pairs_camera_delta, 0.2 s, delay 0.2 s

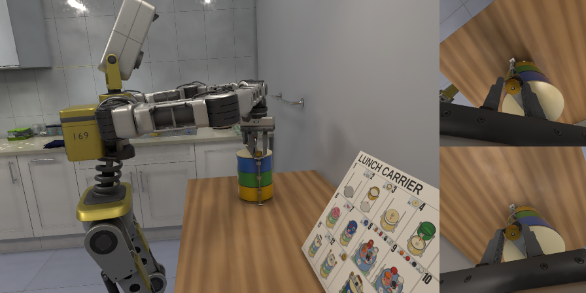R 134 16 1076, 6 97 24, -95 -2 30, 33. L 119 -19 1227, 6 97 24, 75 11 -65, 33. Base. Camera 481, -6 -97 -24

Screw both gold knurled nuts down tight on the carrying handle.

R: position x=+0 y=+1 z=-1 rotation rx=-0.4 ry=-4.8 rz=-1.1 grip=-19 | L: position x=+0 y=-1 z=+0 rotation rx=-0.2 ry=-4.9 rz=-1.2 grip=-18 | base forward=+0 left=+0 turn_left=+0.0
